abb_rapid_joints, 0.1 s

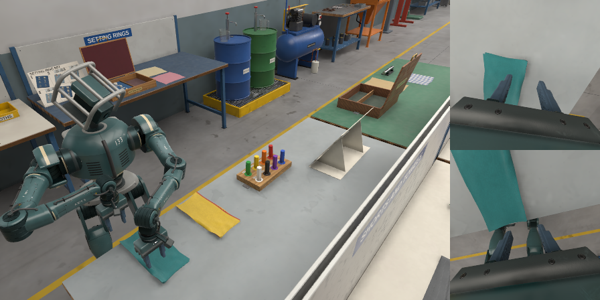R joints 89 31 -90 129 90 -91 88, 304 -75 954, -1 -2 -100, 17 -99 2, 52. L joints 85 -3 -79 49 78 -95 60, 562 -27 954, 0 0 -100, 16 -99 0, 52. Torso joints 390. Base. Camera 1310 -244 1889, -68 49 -54, 60 80 -3
T_ROB_R: MoveAbsJ [89.2,30.8,-89.8,128.5,90.1,-91.2,88.1], vmax, fine, tool0;
T_ROB_R: g_MoveTo 52.4;
T_ROB_L: MoveAbsJ [84.7,-3.1,-78.8,48.8,78.3,-95.1,60.3], vmax, fine, tool0;
T_ROB_L: g_MoveTo 52.5;
Set_torso [389.7];
Set_base [0.0,0.0,0.0];

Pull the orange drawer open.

T_ROB_R: MoveAbsJ [89.3,30.9,-89.8,129.1,90.1,-91.2,88.6], vmax, fine, tool0;
T_ROB_L: MoveAbsJ [84.7,-2.7,-78.8,50.1,78.3,-95.2,61.1], vmax, fine, tool0;
Set_base [-13.3,-3.4,0.6];
